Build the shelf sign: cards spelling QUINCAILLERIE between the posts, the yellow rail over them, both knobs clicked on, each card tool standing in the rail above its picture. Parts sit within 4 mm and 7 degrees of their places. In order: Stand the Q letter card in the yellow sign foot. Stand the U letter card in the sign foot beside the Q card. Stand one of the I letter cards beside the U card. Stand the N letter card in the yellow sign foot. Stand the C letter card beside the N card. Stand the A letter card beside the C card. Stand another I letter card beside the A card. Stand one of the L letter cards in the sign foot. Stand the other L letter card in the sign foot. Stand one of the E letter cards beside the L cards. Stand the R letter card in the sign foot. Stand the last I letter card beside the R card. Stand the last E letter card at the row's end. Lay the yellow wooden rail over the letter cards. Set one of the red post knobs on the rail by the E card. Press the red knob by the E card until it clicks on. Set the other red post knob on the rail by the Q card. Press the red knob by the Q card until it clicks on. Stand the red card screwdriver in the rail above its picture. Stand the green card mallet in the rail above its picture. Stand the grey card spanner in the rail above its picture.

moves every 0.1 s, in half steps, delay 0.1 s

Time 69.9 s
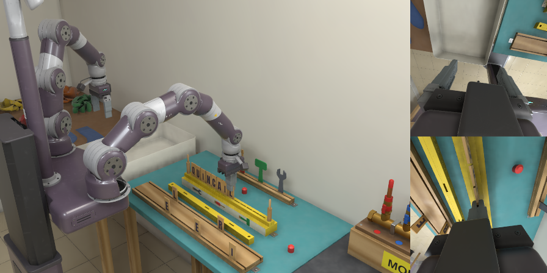C525 R520732627499600501576500565003e480627595 L389679699500600500564500423094e369582646

R499498498500500500500
hold
hold
R499498498500500500525
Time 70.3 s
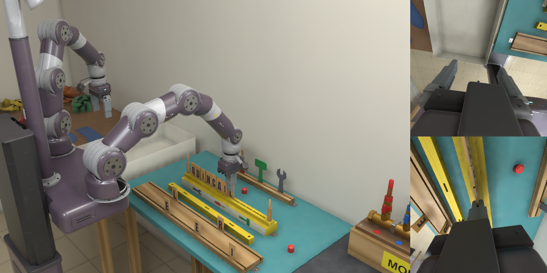C525 R519732627499600501576500565003e480627596 L388679699500600500564500423094e369582645

hold
hold
hold
R499496498
R499478498
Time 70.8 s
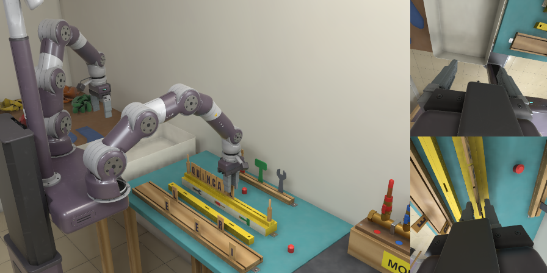C525 R519732627499600501576501565028e480627596 L389679699500600500564500423094e369582645

R493460499
R472458501
R448470506
R422490511
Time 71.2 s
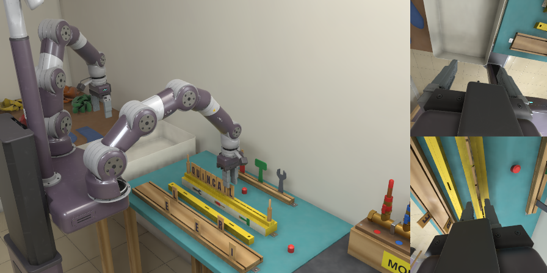C525 R517726627499600501576500565028e477622595 L389679699500600500564500423094e369582645

R402506515500500500500
R392514517
R389514516
R393514515
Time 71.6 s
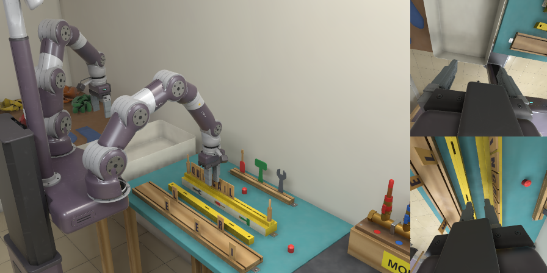C525 R499726630500600501576500565028e468615598 L389679699500600500564500423094e369582646

R393514515e450486531 Le501502502
R395514514498500501500e448488532
R401514513e451496528
R425510509e461500520
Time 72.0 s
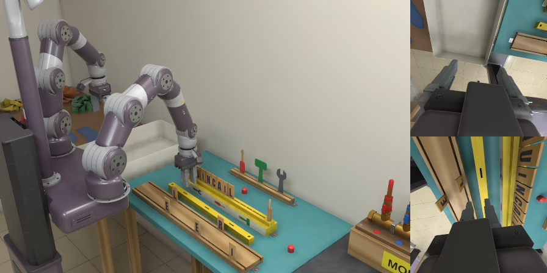C525 R477729634500600500576500565028e457612604 L388679699500600500564500423094e369582646

R452506506e477500512
R472502501
R487502499
R495500498
